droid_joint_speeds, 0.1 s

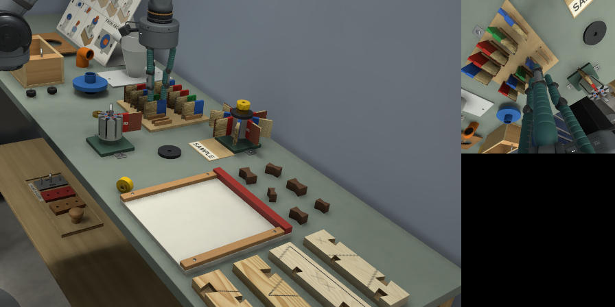R joints 8 -1 29 101 -16 59 -22, 582 -68 84, 0 0 -100, -1 -100 0, 30. Torso joints 710. Base. Camera -134 -1292 685, 56 68 -47, 81 -58 12

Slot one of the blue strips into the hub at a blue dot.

[-0.02, 0.03, 0.20, 0.16, 0.13, -0.44, 0.12, 0.77, 0.000, 0.000, 0.000, 0.00]
